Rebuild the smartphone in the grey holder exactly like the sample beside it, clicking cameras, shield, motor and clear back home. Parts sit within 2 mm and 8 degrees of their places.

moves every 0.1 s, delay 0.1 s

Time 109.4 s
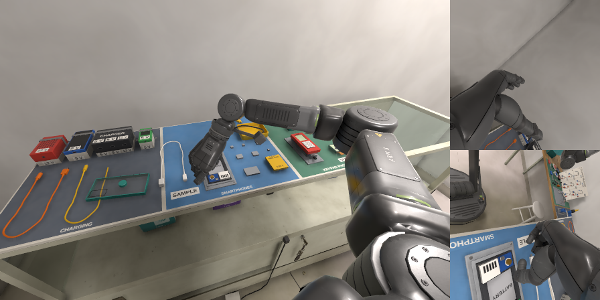C539 R485605350483595525445512417020t517522606i517572607m507544574r490541566l479539559e576557337 L357523266509501600599504491096t515512623i521394624m504394625r487393622l472396602e380603203 E468539

hold
hold
hold
Re499506500
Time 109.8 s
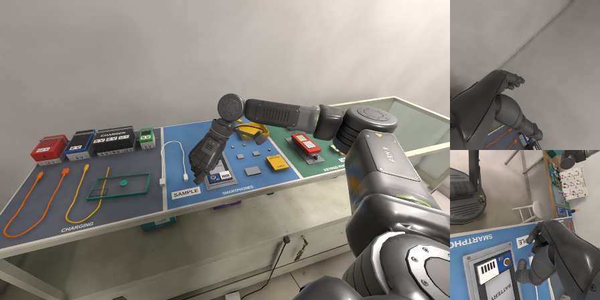C539 R485605350483595525445512417020t517522606i517572607m507544574r490541566l479539559e576557337 L357523266509501600599504491096t515512623i521394624m504394625r487393622l472396602e381603203 E468539

Re498515500
Re497520500
Re498523499
Re495524499
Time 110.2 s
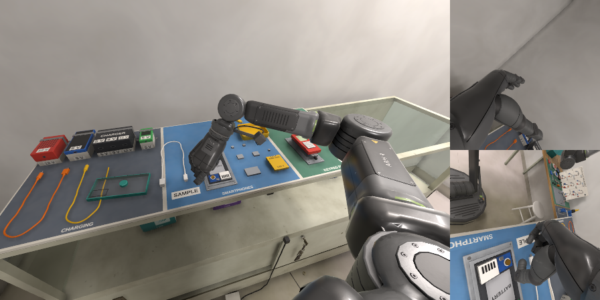C539 R485605350483595525445512417020t517522606i517572607m507544574r490541566l479539559e575564336 L357523266509501600599504491096t515512623i521394624m504394625r487393622l472396602e381602203 E468539

Re495524498
Re493525498
Re491525498
Re490526497
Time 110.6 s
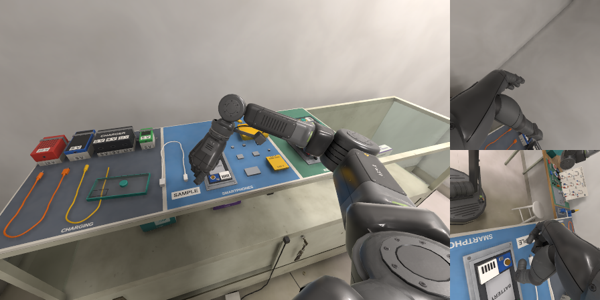C539 R485605350483595525445512417020t517522606i517572607m507544574r490541566l479539559e573575336 L357523266509501600599504491096t515512623i521394624m504394625r487393622l472396602e381603203 E468539

Re489526496
Re487527495
Re485528495
Re483528494
